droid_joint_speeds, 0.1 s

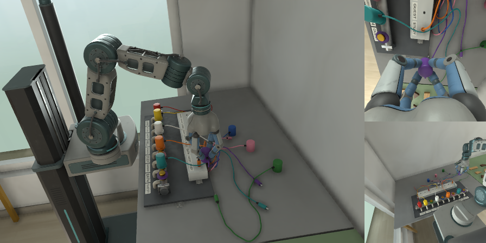R joints 84 -69 11 106 1 62 26, 424 -261 175, 1 -1 -100, 75 -66 1, 27, tips 0 -23 156, 24 0 157, 0 23 157, -22 0 157. Torso joints 583. Base. Camera 291 -1046 782, 7 85 -52, 98 -14 -10

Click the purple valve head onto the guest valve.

[0.25, -0.31, -0.37, 0.48, 0.01, -0.10, -1.53, 0.92, 0.000, 0.000, 0.000, 0.000, 0.000, 0.000, 0.000, 0.000, 0.000, 0.000, 0.000, 0.000, 0.000, 0.000, 0.000, 0.00]
